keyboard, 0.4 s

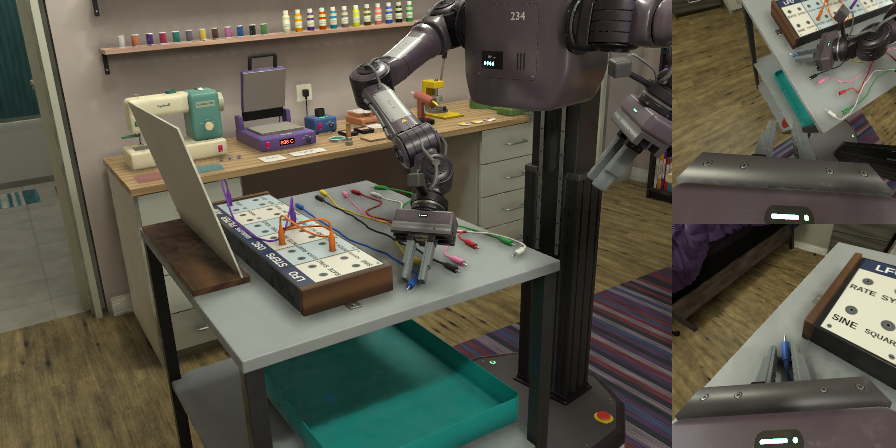R 109 473 1040, -28 67 -69, -92 0 39, 19. L 381 284 939, -53 83 16, 12 -12 99, 22. Base. Camera 491, -2 33 94, 100 6 0

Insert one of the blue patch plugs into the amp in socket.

R> x19
